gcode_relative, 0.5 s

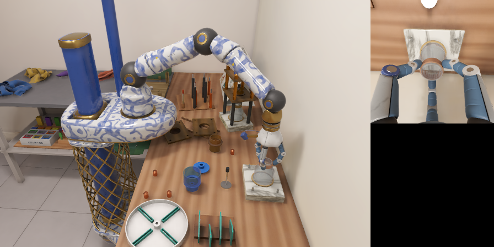R 605 -229 121, 5 -5 -100, 50 87 -2, 46, tips 0 -32 147, 27 15 147, -25 14 147. Base. Camera 368 -997 762, -8 84 -53, 100 9 -1

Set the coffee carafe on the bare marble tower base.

G91 G1 X-0.1 Y-0.3 Z-0.4 A0.0 B0.0 C0.0 S65.1
M100 (thumb) 0.0 -9.5 0.3
M100 (index) 8.2 4.9 0.3
M100 (middle) -10.4 5.4 0.3
